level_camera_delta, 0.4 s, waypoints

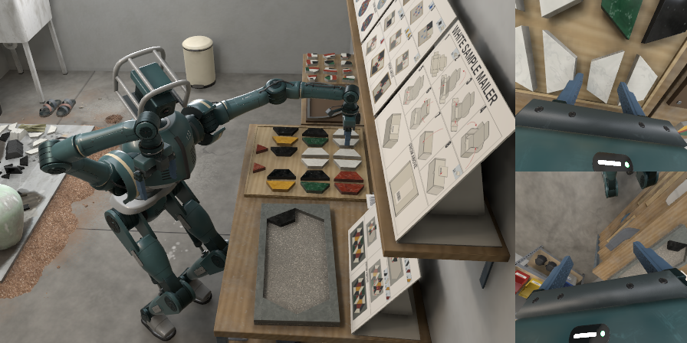R -317 970 1192, 0 100 0, 60 0 80, 110. L 342 1241 1814, -1 100 1, 10 -1 100, 63. Base. Camera 2130, -2 61 79, 100 3 0

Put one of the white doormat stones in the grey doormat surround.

L499517501499500499500 B500500500
